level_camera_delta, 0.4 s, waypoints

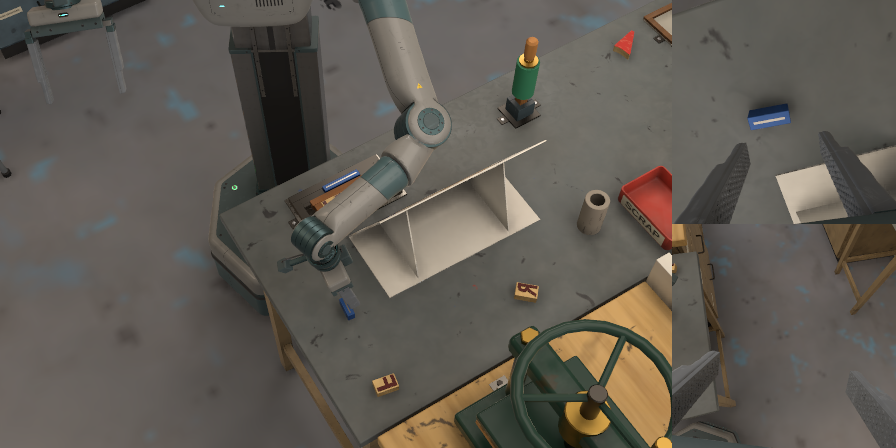R -542 1282 1143, 8 85 -53, -99 0 -15, 128. L -61 1753 960, 22 97 10, -37 -1 93, 70. Base. Camera 2682, -4 84 54, 100 5 0

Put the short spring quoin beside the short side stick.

R500500500500500500500 L506514486499495499500 B500500500
